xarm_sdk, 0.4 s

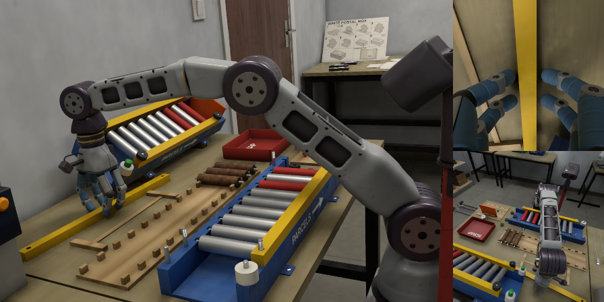R 953 183 24, -1 1 -100, 100 -9 -1, 31, tips 18 -23 147, 18 24 146, -18 23 147, -18 -23 147. Camera 205 887 434, 48 -83 -30, -88 -47 -10
arm.set_servo_cartesian([953.3, 183.3, 23.7, -179.6, -0.4, 84.8])
arm.set_gripper_position(206)
arm.move_thumb(18.3, -22.9, 146.8)
arm.move_index(18.4, 23.7, 146.3)
arm.move_middle(-18.4, 23.3, 146.8)
arm.move_ring(-18.4, -23.1, 146.7)

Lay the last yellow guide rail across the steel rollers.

arm.set_servo_cartesian([953.3, 183.3, 18.7, -179.6, -0.4, 84.8])
arm.set_gripper_position(79)
arm.move_thumb(18.3, -10.7, 144.6)
arm.move_index(18.4, 9.7, 143.6)
arm.move_middle(-18.4, 9.9, 144.0)
arm.move_ring(-18.4, -10.2, 143.9)
